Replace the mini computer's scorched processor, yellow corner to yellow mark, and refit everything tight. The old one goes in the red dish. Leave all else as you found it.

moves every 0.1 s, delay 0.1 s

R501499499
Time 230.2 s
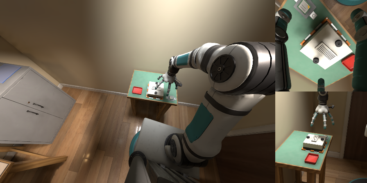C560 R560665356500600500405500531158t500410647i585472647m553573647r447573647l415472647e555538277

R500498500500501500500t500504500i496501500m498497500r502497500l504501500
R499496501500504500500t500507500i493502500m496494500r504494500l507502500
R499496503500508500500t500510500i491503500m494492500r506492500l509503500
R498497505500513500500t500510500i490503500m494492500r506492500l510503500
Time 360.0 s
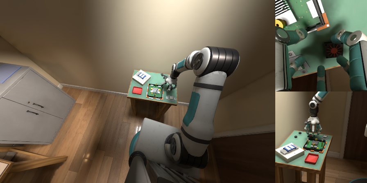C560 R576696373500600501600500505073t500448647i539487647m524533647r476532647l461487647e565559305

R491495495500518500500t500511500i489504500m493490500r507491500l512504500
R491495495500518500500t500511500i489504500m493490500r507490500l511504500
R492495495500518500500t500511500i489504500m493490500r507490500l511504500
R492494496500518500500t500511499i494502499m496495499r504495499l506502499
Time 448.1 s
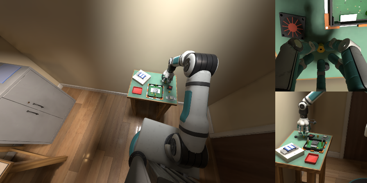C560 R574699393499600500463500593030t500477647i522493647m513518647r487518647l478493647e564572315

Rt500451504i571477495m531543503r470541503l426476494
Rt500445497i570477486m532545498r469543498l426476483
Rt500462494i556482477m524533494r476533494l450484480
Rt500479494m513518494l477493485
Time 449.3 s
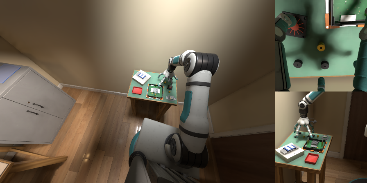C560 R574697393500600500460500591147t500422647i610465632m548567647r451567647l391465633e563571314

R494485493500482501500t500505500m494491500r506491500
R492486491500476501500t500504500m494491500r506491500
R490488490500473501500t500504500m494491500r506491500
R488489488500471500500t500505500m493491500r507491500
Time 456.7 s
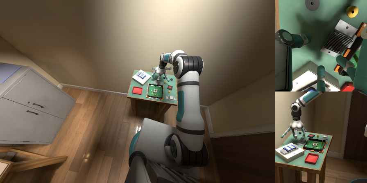C560 R554697404496600500421497439069t500457647i612463630m525534647r475534647l387463629e555578319

R503499487496547498500i501500499
R504499487497546498500
R504499488497541497500
R503500490497530498500
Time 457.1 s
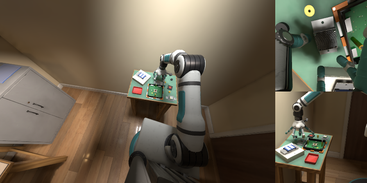C560 R555697399497600497400497495069t500457647i613463629m525534647r475534647l387463629e555575318

R502500492498518499500
R502499495500508499500
R501498498500502500500
hold
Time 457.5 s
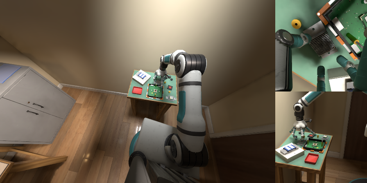C560 R556697396499600495403500526069t500457647i613463629m525534647r475534647l387463629e555574317

R500499499500500500500
hold
hold
R501500499
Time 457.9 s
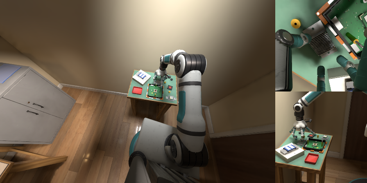C560 R556697396498600495403500526069t500457647i613463629m525534647r475534647l387463629e555574317

R501502499
R501504499
R500504498
R500504498
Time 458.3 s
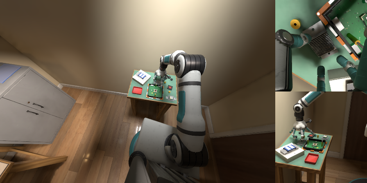C560 R556698397498600495403500526069t500457647i613463629m525534647r475534647l387463629e555575317

R500504498
R500505499
R500505499
R500505499
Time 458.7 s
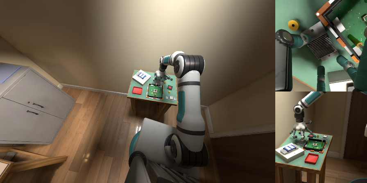C560 R556701396498600495403500526069t500457647i613463629m525534647r475534647l387463629e555576318

R500504499
R501504499
R501504499
R501504499
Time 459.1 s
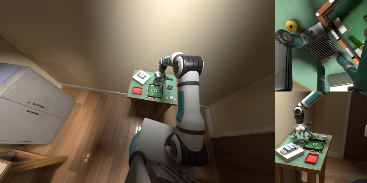C560 R556703396498600495403500526069t500457647i613463629m525534647r475534647l387463629e555578319

R500504499
R500504498
R500504498
R501504499
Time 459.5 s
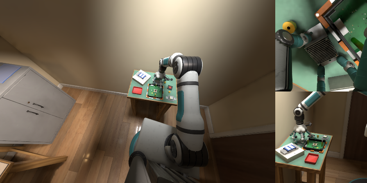C560 R556706396498600495403500526069t500457647i613463629m525534647r475534647l387463629e555579319

hold
hold
Rt500501500m499500500r499500500
Rt500504500m497497500r502497500
Rt500508500m495494500r504494500
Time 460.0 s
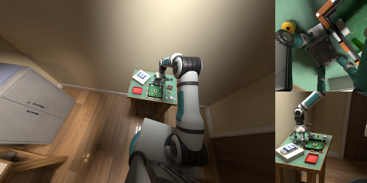C560 R556706397498600495403499526068t500458647i613463629m525534647r476534646l387463629e555580320

Rt500510500m494491500r506491500
Rt500502500m498497500r502496501
Rt500503498i498501502m499498499r501498499l501500501
Rt500506497i495502505m498496498r500499499l504501503
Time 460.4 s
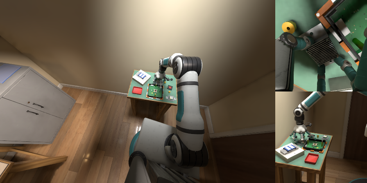C560 R556706397498600496403499526056t500463647i613463629m521529647r480529647l387463629e555580320

Rt500508497i494502505m497495498l507502506
Rt500508498i494502505m497494498r502497499
Ri494502505m497493498l506502505
Rt500507498i494502505l506502505
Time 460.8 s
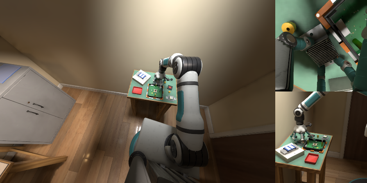C560 R556707396498600495403500526053t500466646i607466635m520529646r480528645l394465635e555580320

Rt500507498i494502505m497492498l506502505
Ri494502504r501499500l506502504
Ri497501502m497491497l503501502
hold
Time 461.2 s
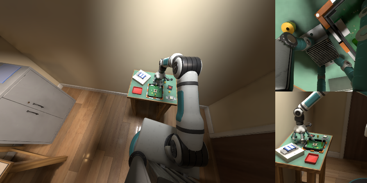C560 R556707396498600495403500526053t500466646i600468640m520529647r481527645l401468640e555580320

Ri497501502m497491497l502501501
R500496499
R500491499
R501487499l503501502
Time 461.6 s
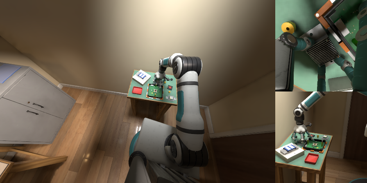C560 R556706396498600495403500526053t500466646i597469642m521529646r481527645l403468642e555580320

R501486499l504501502
R501486498
R500487499
R500490499m497491497l502501501
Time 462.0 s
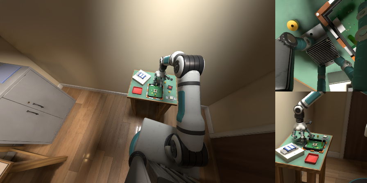C560 R556701396498600495403500526053t500466646i596469642m521529646r481527645l407470644e555576318

hold
hold
R501492501500503500500r500499500l502501501
R501484504500508500500
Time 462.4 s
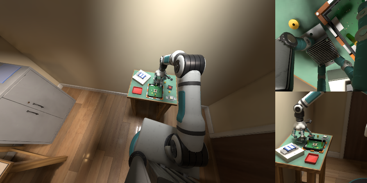C560 R556699396498600495403500526053t500466646i596469642m521528646r482527645l408470644e555575317

R501482514500518500500
R501486523500526500500
R500495529500530500500
R500503530500531500500
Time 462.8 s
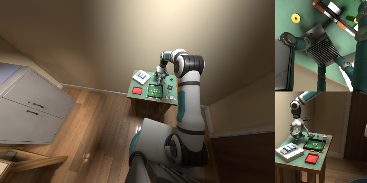C560 R556693404497600495415500553053t500466646i596469642m521528646r482528646l410471645e555577318

R500513526500531500500
R500520519500528499500m496491497r499500500l501500500
R500521510501520499500
R500517503501511500500
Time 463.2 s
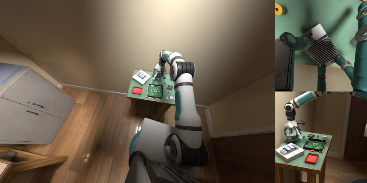C560 R556700414497600496445502583053t500466646i596469642m521528646r481528646l410471645e556591324

R501508500
R501502499
hold
Rm495492497r501496499
R501499498
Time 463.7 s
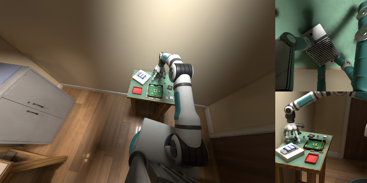C560 R556703415496600497450501586053t500466646i596469642m521528646r481528646l411471645e556595325

R501501498m496491497r499498500
R501503499500501500500
R500503499
R500503499
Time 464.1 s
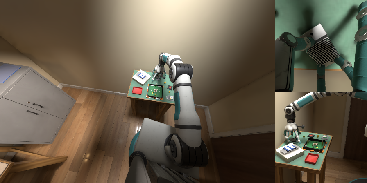C560 R556704415496600497450501587053t500466646i596469642m521529646r480527646l411471645e556595325

R500503498
R501504498
Rr501499500
hold
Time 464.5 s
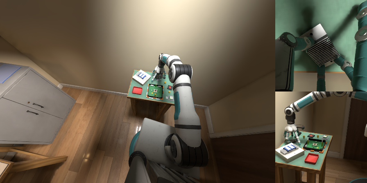C560 R556706415496600497450501587053t500466646i596469642m521529646r480527646l411471645e556596326

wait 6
Rt500505498m497495498
Rt500501500m499499500r501500500
Rt500499500m500501500r500501500
Rm501500500r499501500
Rt500499500m501501500
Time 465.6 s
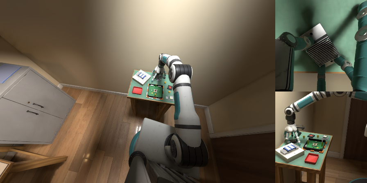C560 R556707415496600497450501587055t500464647i596469642m521529647r481527646l411471645e556596326

Rt500499500m501501500r498502500
Rt500496500m503503500r496504501
Rr496505501
Rm502502500
Rr497504501
R500497499r497504500
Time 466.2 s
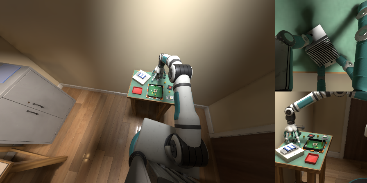C560 R556706415496600497450501587063t500460647i596469642m524532647r478530646l411471645e556596326

R500490499
R500481497i502499499r499501500l497499499
R499475493i509497494r500499500l488496493
R498476487l487496492
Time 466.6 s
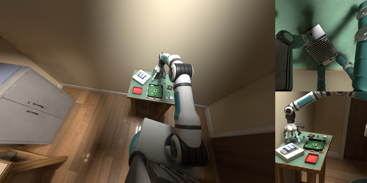C560 R556703414496600497450501587066t500460647i597469642m524532647r476534646l410471645e556594325

R497486481l487496492
R497496481i509497492l488496492
R498500488r500500501l490497493
Rl493498494
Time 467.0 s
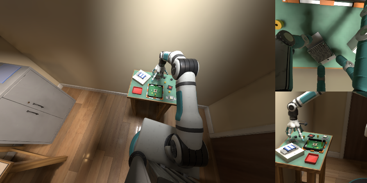C560 R554697408496600497450501587065t500460647i605466637m524532647r476533646l394466636e555583321

Ri506498495
Rl497499497
Rt500499500i503499497m500501500r499501500
Rt500490503i502499498m505508503r494508503
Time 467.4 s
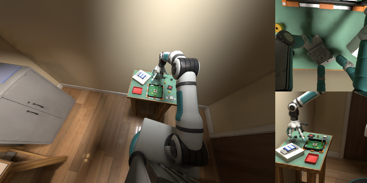C560 R554697407496600497450501587065t500460647i609464632m524532647r476533647l389464631e555583321

Rt500476504i502499498m515522504r484521504
Rt500461501i504499496m524533501r479529501
Rt500464498m523532497r479529498
Rt500476497r484522496
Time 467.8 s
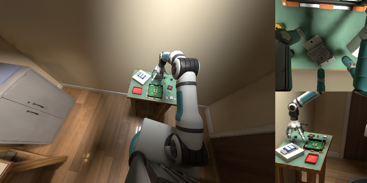C560 R554697407496600497450501587111t500437651i610464632m537551651r463551651l389464631e555583321

Rt500486497i504499496
Ri504499496r496506498
hold
Rt500500499
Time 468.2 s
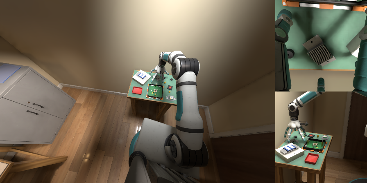C560 R554697407496600497450501587158t500410647i610464632m552572647r448572647l389464631e555583321

R501498498t500504500i502499498m499499500r501498500l499499498
R501496498t500507500m497496500r503495500
R500494498t500510500m495493500r505493500
R500492496t500511500m494492500r506492500
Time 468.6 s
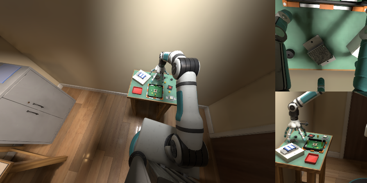C560 R554697407496600497450501587158t500413647i610464631m551570647r449570647l390464632e555582321

R499491493t500509499m494491499r506492499
R499491490500501500500t500507500i502499498m494492500r506492500l496499496
R498491488500502500500t500505500m494492500r506492500
R497489485501503500500t500505500m494492500r506492500
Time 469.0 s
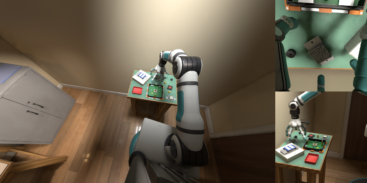C560 R554694405496600497451501587132t500426646i611464631m543560647r456560647l391464633e555578319

R496488482501504500500t500506500m494491500r507491500
R496488479500505501500t500507500m494491500r506491500
R496489479500506501500t500508500m493491500r507491500
R496489479500506501500t500508500m493491500r507491500
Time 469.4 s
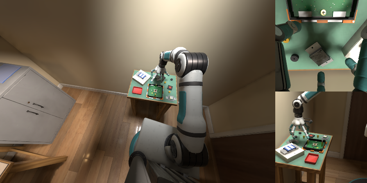C560 R552690399496600498455500589115t500431647i612464630m537551647r463551647l391465633e554570314

R495489479500505500500t500508500m493491500r507491500
R495489478500505500500t500508500m493490499r507491499
R495489479500505501500t500508500m493490495r507490495
R496489479500505501500t500509500m493490491r507490491
